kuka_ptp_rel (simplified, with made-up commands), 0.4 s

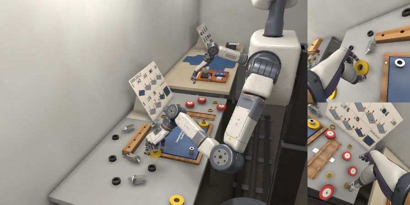R joints -5 55 11 115 54 -86 14, 428 -425 186, -24 0 -97, 97 2 -24, 96, tips 15 -12 123, 21 106 124, 4 106 125, -13 107 122, -28 104 102. L joints 13 34 -32 112 0 -93 73, 493 275 81, 0 1 -100, -77 -64 0, 34, tips 15 -12 125, 15 -77 125, 6 -45 63, -10 -42 56, -22 -42 51. Torso joints 802. Base. Camera 78 1219 847, 36 -82 -44, -92 -38 -4

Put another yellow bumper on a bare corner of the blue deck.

R: PTP_REL {A1 -0.03, A2 0.00, A3 0.02, A4 0.07, A5 -0.01, A6 -0.03, A7 0.04}
L: PTP_REL {A1 5.95, A2 -4.01, A3 -4.63, A4 -2.28, A5 1.76, A6 2.39, A7 -8.48}
L: GRIP(19.1)
